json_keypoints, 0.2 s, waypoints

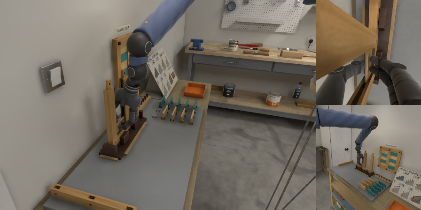R 855 -65 132, 32 0 -95, -95 3 -32, 8, tips 0 -17 177, 15 13 178, -15 14 177. Base. Camera 492 643 637, 23 -85 -46, -96 -28 4
{"arm": {"points": [817.4, -65.1, 246.3, 868.6, -65.5, 136.9, 842.1, -64.8, 128.1], "thumb": [0.0, -17.2, 177.4], "index": [15.2, 12.8, 177.9], "middle": [-15.2, 13.6, 177.5]}, "base": [0.0, 0.0, 0.000]}

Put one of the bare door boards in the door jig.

{"arm": {"points": [817.0, -65.6, 246.7, 871.9, -66.1, 138.5, 838.5, -65.1, 127.3], "thumb": [0.0, -21.2, 177.4], "index": [15.2, 17.8, 177.9], "middle": [-15.2, 18.6, 177.5]}}
